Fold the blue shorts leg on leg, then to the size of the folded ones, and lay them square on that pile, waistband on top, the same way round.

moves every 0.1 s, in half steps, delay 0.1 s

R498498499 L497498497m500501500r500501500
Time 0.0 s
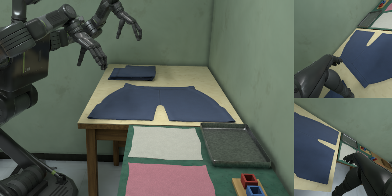C519 R444581580500600500595500470096t515488623i521606624m504606625r487607622l472604602e394545513 L476569683500600500405500530096t515512623i521394624m504394625r487393622l472396602e418567743

R498506499500498500500t500506501i500494501m500494500r500494500l500496502 L498508499500498500500t500494501i500506501m500506500r500506500l500504502
R501520498500496500500t500511501i500489501m500488500r500488500l500491504 L501526498500496500500t500489501i500511501m500512500r500512500l500509504
R503534497500494500500t500511501i500488501m500488500r500488500 L503542500500494500500t500489501i500512501m500512500r500512500
R505542497500492500500t500512500i500489500m500488500r500488500 L506552500500492500500t500488500i500511500m500512500r500512500l500504502
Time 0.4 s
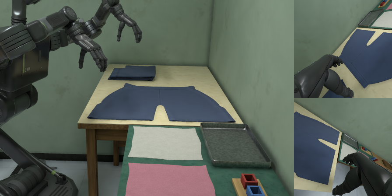C519 R445585580500600500596500473082t515498624i521595626m504596625r488596622l472596606e395547512 L476574683500600500404500527082t515502624i521405626m504405625r488404622l472403606e416568744

R507548495500490500500t500506501i500498500m500499500r500495500l501495502 L507560501500490500500t500493501i500503500m500501500r500505500l501505503
R510552495501490498500t501518500i500492500m500496500r500496500l501494503 L507566501501490498500t500481500i500509500m500504500r500504500l501506503
R510556495501490498500t500502500i500498500m500497500r500498500 L506570500501490498500t500498500i500502500m500503500
R508558497500488500500t500510499i500494500m500495500 L507574498500490500500t500490499i500506500m500505500
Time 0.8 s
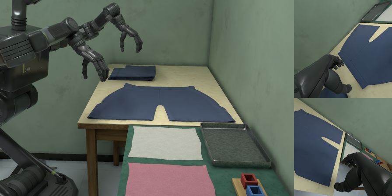C519 R447597579500600500598500480061t516512625i521586626m504590625r488589622l473591609e395554509 L478589683500600500402500520060t515487625i521414626m504411625r488411622l473409609e412571747

R508560497500488500500t499494500i500501500m500498500 L508576499500488500500t500507500i500498500m500502500
R510558495501490498500t500495500 L510576501500488500500
R510558495501490498500 L508576499498488499500t500507500
R508556497498488499500 L508570499498490499500
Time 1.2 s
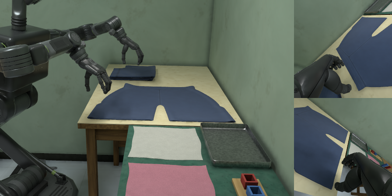C519 R449608579500600500599500487065t515508625i521587626m504588625r488588622l473590609e395561508 L481604683499600500401499513065t515493625i521413626m504413625r488412622l473410609e410572748

R507552495498490499500 L507566501501490498500
R507548495500492500500 L507562501501490498500
R505542497501492498500 L504554498500492500500
R505536497501492498500 L504546498500494500500
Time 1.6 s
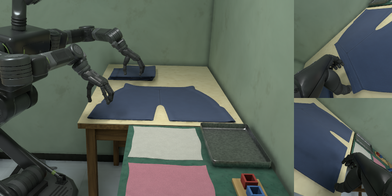C519 R451621578500600500600500495066t515506625i521587626m504588625r488588622l473590609e394569506 L483620684500600500400500505067t515494625i521412626m504413625r488412622l473410609e410575748

R503522497 L503528500500496500500
L500510500
R497500500
hold
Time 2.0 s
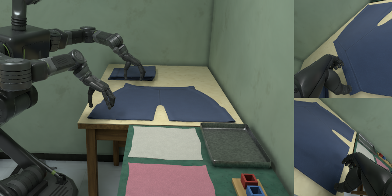C519 R452624578500600500600500497066t515506625i521587626m504588625r488588622l473590609e394571506 L483624684500600500400500503067t515494625i521412626m504413625r488412622l473410609e411576748

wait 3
R497496497 L497494497
hold
R497496497
hold
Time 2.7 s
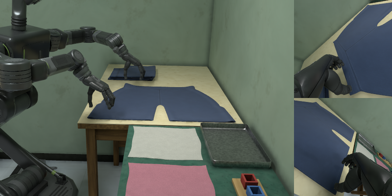C519 R452624578500600500600500497066t515506625i521587626m504588625r488588622l473590609e394571505 L483623683500600500400500503067t515494625i521412626m504413625r488412622l473410609e411576748

hold
R497506500 L496506499
R497516500 L496516499
R497524500 L496524499501498498500
R497526500500498500500 L497526497
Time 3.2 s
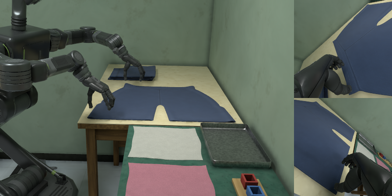C519 R452625578500600500600500497066t515506625i521587626m504588625r488588622l473590609e394572505 L483625683500600500400500503067t515494625i521412626m504413625r488412622l473410609e410576748

R496524502 L497524497
R497518500 L496518499
R497510500 L496508499
hold
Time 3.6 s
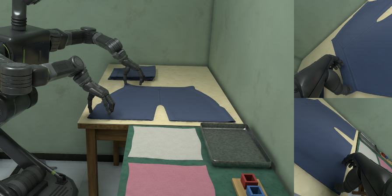C519 R452631578500600500600500498066t515506625i521587626m504588625r488588622l473590609e394575506 L482631683500600500400500502067t515494625i521412626m504413625r488412622l473410609e411577748

L498498499
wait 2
R498500499 L498500499
R498504499 L497502500
R498506499 L497504500
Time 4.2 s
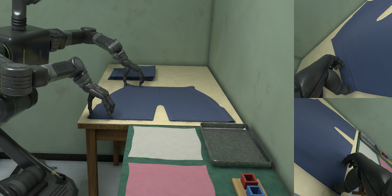C519 R452631578500600500600500498066t515506625i521587626m504588625r488588622l473590609e394576506 L483632683500600500400500502067t515494625i521412626m504413625r488412622l473410609e411577748

R498504499 L498504499
R498504499 L498504499
R498504499 L498504499
R498504499 L497504497r500502500l500501500
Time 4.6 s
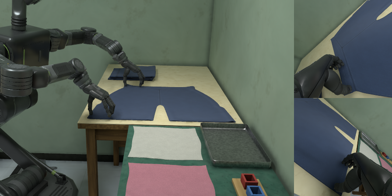C519 R452633578500600500600500498066t515506625i521587626m504588625r488588622l473590609e394576506 L483633683500600500400500502067t515494625i521412626m504413625r488412622l473410609e411577748

R498504499 L497504497t500495500i500502500m500502500r500506500l500505500
R497506500 L497504500t500491500i500504500m500503500
R496506499 L497504500t501490500i500505500
R497506497 L497504500t500493500m500504500r500503500l500503500
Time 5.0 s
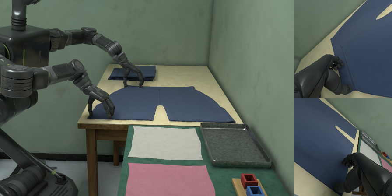C519 R452634578500600500600500498066t515506625i521587626m504587625r488588622l473590609e394577506 L483634683501600500400501502060t515489625i521414626m504414625r488417622l473415609e411577747

Lt500497500i500504500m500504500r500504500l500504500
R498506499t500502500m500499500r500495500l500496500 Lm500504500r500505500l500505500
Rt500507500i500497500m500498500r500494500l500495500 L497506500
Rt500510500i500495500m500497500 Lt500500499m500503500r500503500l500502500
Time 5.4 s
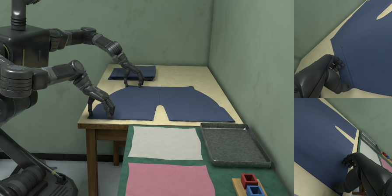C519 R452634578501600500600499498066t515506625i521587626m504587625r488586622l473586610e394577506 L483634683501600500400501502054t515486625i521417626m504417625r488422622l473420609e411577747

Rm500497500l499498500
Rt500505500m500497500r500497500l500498500 Ll500501500
Ri500497500m500497500r500496500l500496500 Lr500501500l500502500
Rt500501500r500496500
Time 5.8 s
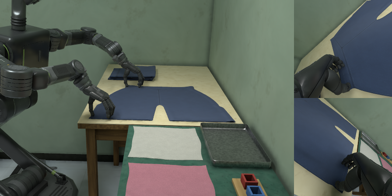C519 R452634578501600500600499498057t515512625i521584626m504585625r488582622l472584609e394577506 L483634683501600500400501502054t515487624i521418626m504418625r488424622l473421609e411577747

Rt501508499i500494500m500496500 Lt500494500i500505500m500504500
Rt501521497i500488499m500492500l500499500 Lt501481498i500511499m500507499
Rt503534491i500480497m500488498r500498500l500498500 Lt502469493i500518497m500511498r500501500
Rt503533490i499478496m500486498r500494500l500494500 L496504499t503466490i499521496m500513498r500504500l500503500
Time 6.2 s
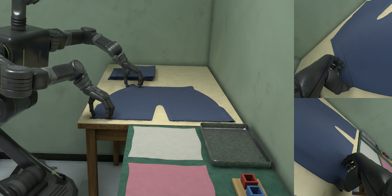C519 R452634578501600500600499498045t515520624i521580625m504580625r488578622l473580609e394577506 L483634683501600500400501502045t515481624i521421625m504421625r488424622l473423609e411577748

R494504498t502523491i499481496m500487498r500491500l500491500 Lt502475491i499519496m500512498r500507500l500507500
Rt501512496i500485497m500489499r500489500l500489500 L497502500t501485495i499514497m500510499r500509500l500509500
R495504496t500509497i500486497m500491499r500491500l500491500 L497502500t501489496i500513497m500509499r500509500l500509500
Rt500510496i500485496m500492499r500493500l500493500 Lt501488495i500514496m500508499r500507500l500507500
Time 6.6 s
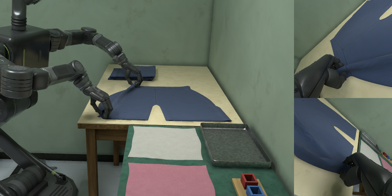C519 R452635578501600500600499498001t518548616i521564624m504565623r488569622l472571609e394578506 L483635683501600500400501502003t518454617i520437623m504435623r488431622l473429609e411577747

Rt500513494i499484494m500492498r500494500l500494500 L497504500t501486493i500515495m500509498r500506500l500506500
Ri499483494m500492498r500495500l500495500 L497506500t501485493i500515495m500509498r500504500
Rt501514493m501492497r500496500 L496506499t501484493i500516495r500503500l500503500
Rt501515493i500482494m501492497l500498500 Lm500510497r500502500l500502500
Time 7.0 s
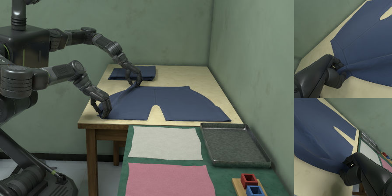C519 R452635578501600500600499498000t518548618i520563624m504561624r488560622l472562609e394578506 L483634683501600500400501502001t518454618i521438624m504438624r488440622l473438609e411577747

R497508497m501492497r500498500 Lt501483492i499517494r500502500l500502500
Ri500481493m500491497r500498500l500498500 L496506499t501482491i499518494m500511497r500503500l500502500
R497506497t500516492r500498499 Ll500502500
Ri499481493m500491497r500498499l500498500 L497506500t501481490i499519493m501511496r500502500l500502500
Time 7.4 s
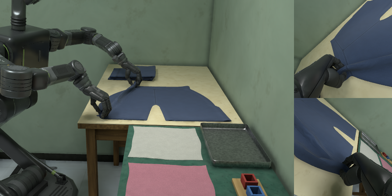C519 R452635578501600500600499498000t519548618i521562625m505560624r488558622l472560609e394578506 L483634683501600500400501502001t518454619i521438625m504438625r488442622l472440609e411577747

Rt500517492i499480493 Lt501480490i499519493m501511496r500502500l500502500
Rr500498500
hold
R496506499t500518490i498479492m500490496r500498500l500499500 L497506500t501479489i500520492m500511495l500501500
Lm500512495r500501500
hold
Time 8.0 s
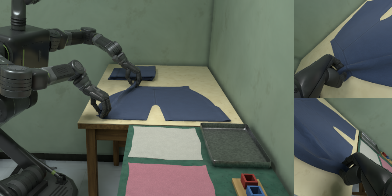C519 R452634578501600500600499498000t519548619i521562626m504559624r487556622l472557609e394578506 L483634683501600500400501502000t518454620i521438625m504439625r488445622l472443609e411577747

Rr500499500l501499500
Rt501519490 L496504502
Rr500499500
L497506500
Li499521492
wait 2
R497496497499502504500 L494498500500500503500l500501500
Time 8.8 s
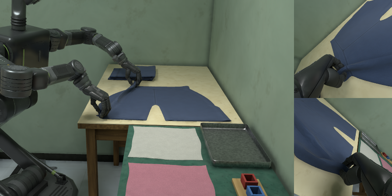C519 R452634579501600500600499498000t518548619i520563626m503558624r487555622l473556609e394578506 L483634683501600500400501502000t518454620i520438626m504440625r488445622l472444609e411577747

R495484496499502507500 L493490502500500506500r500501500
R495474496499502507500i500478491r500499500l500499500 L492482501500500506500t502478489m501512495
R493468496500502506500t501519490m501491496 L489476501500500506500
R489464498500502506500 L486474501500500506500
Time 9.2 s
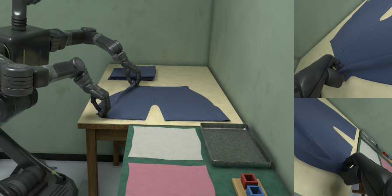C519 R451631578497600500600503497000t518548619i520563626m503558624r487554622l473556609e395574506 L482632683498600500400498503000t518454620i520438626m504440626r488446622l472444609e411577748

R486462498500500506500 L486476501502500507500i500522491m501512495
R486464498499500507500 L482480500501500508500t501477488r500501500l500501500
R484466497 L480480499501500508500t501477488
R480464499500500506500m501490496 L476480500501500508500m500513494
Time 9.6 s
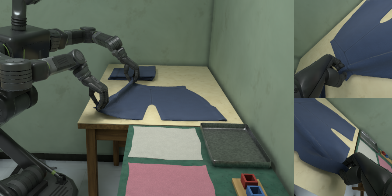C519 R449623578492600500600508497000t518548619i520563626m504558625r487554622l473555609e394570506 L478628683492600500400492503000t519454620i523438626m505440626r488447622l472445609e410576748

R474466499500500506500 L472482499501500508500
R470466501500500506500t501520490 L466484500499500510500
R467468501500500506500i500477491r500499500 L465484501499500510500i497523491
R466470500500500506500t501520489 L462486501501500508500
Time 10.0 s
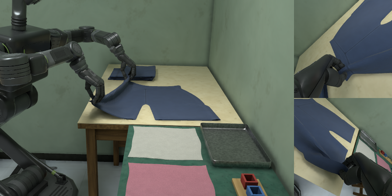C519 R444617578489599500599511497000t518548619i520563626m504558625r487554622l473555609e393567505 L473625684486599500401486503000t519454621i523438626m504441626r488447622l472445609e409575749

R463472500500500506500t501520489l500499500 L460488500502500510500
R460474500500500506500i499476491m500489495r500499500 L457490500501500508500t501476487r500501500l500501500
R462478499500500506500 L457490500501500508500
R462480499499500504500t501521489 L459492499501500508500
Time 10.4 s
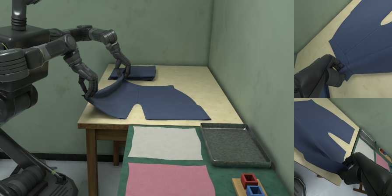C519 R435611578485599500599515497000t519548620i521563626m504558625r487553622l473555609e391562504 L463622684479598501402479503000t518455621i521438626m504442626r488448622l472446609e405573751

R463484500499500504500t501522488r500499500l500499500 L462494499501500508500
R467486501i499476490m501489495 L466496500500500506500
R472490499500500503500 L470498501502500504500
R483494498i501475490 L480498499500500503500
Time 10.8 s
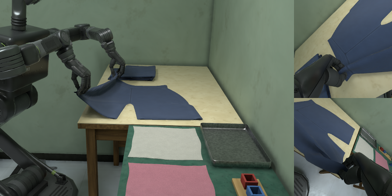C519 R429608579483598500598517497000t518548620i518563626m504557625r487552622l473554609e389561503 L456622684475597501403475503000t518455621i521438626m504442626r488448622l472446609e402572751

hold
L498498499
hold
hold
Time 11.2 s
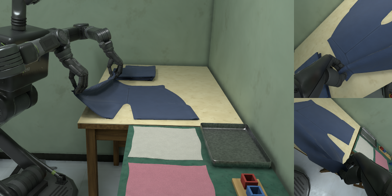C519 R427607579482598500598518497000t517548620i515562626m504556625r487552622l473553609e389560503 L454622684474596501404474503000t518455621i521438626m504442626r488448622l472446609e401572752

R497498497
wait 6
R510484498502500501500 L503492500
R524472500 L508486499
R534464500 L511482499
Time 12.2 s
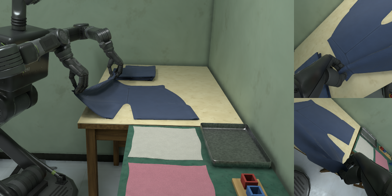C519 R429605579481598500598519497000t518548620i516562626m504556625r487552622l473553609e390559504 L455621684474596501404474503000t518455621i521438626m504442626r488448622l472446609e402572752

R540462500 L514482499
R545458499500500503500e514476517 L517480499
R551456499 L521480500502500501500
R557460499 L524480500
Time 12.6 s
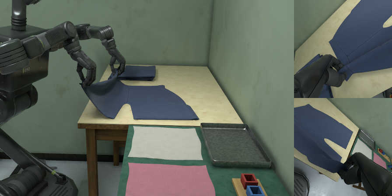C519 R438597579480598500598520497000t518548620i516562626m504556625r487552622l473553609e393555507 L458617684473596501404473503000t518455621i521438626m504442626r488448622l472446609e405572750

R561464500500500500500 L524482500
R564470499502500501500 L527484499499500502500
R567474499502500501500 L530488499
R569478499500500503500 L533488499m501512495
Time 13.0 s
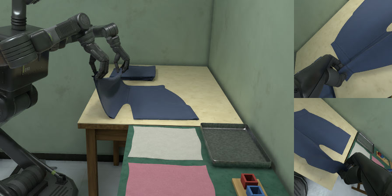C519 R452590579478598501598522497000t518548620i516562626m504556625r487552622l473553609e398553513 L465614684472596501404472503000t518455621i521438626m504442626r488448622l472446609e410574748

R569480499 L533488499
R569484499500500503500 L534490500502498501500
R568486501 L533492499i499524490m501512494
R565488501 L533492499r500501500
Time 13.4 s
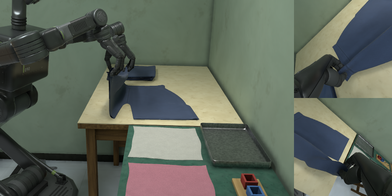C519 R466587580476597501597524498000t518548620i516562626m504556625r487552622l473553609e404552520 L471613684471596501404471502000t518455621i521438626m504442626r488448622l472446609e414575746

R559490498500500500500 L530494499
R551494499500500503500 L527496499t502475487
R543496500 L523496498500500500500i503523491
R524498500
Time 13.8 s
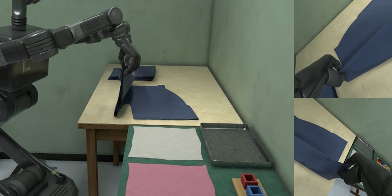C519 R480586580473596501596527498000t518548620i516562626m504556625r487552622l473553609e411551531 L479612684471596501404471502000t518455621i517439626m504443626r488449622l472446609e419576743

L501498498
Lt500475486l500501500
Li498524490
hold
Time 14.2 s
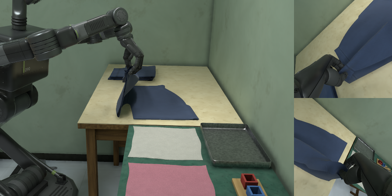C519 R482586580474596501596526498000t518548620i516562626m504556625r487552622l473553609e411552532 L480612684471596501404471502000t521455621i522438626m504443626r488449622l472447609e420576742

Lm500512494
Li492522491
R497496497 L497498500t497474486
Li491523491
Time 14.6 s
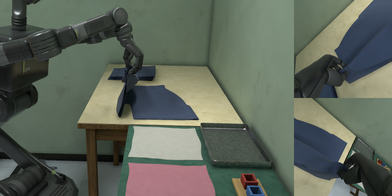C519 R483586580474596501596526498000t518548620i516562626m504556625r487552622l473553609e411552532 L480612684471596501404471502000t523455621i528439626m504446625r488449622l472447609e420576742

hold
Lt499475486i498525490m501507497r500501500
Li504526490l500501500
hold
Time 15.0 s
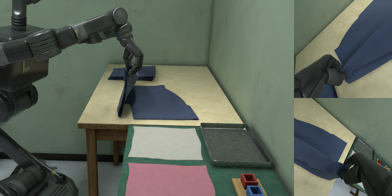C519 R483586580474596501596526498000t518548620i516562626m504556625r487552622l473553609e411551532 L480613684471596501404471502000t525452621i523438627m504449623r488450622l472447609e420576743

Lt495476486m501506497
hold
hold
hold
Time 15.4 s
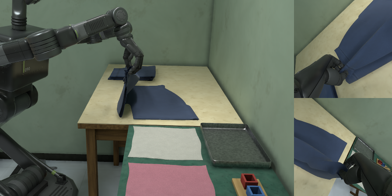C519 R483586580474596501596526498000t518548620i516562626m504556625r487552622l473553609e411551532 L480613684471596501404471502000t525452621i523437627m505451623r488450622l472448609e420576743

hold
hold
hold
hold
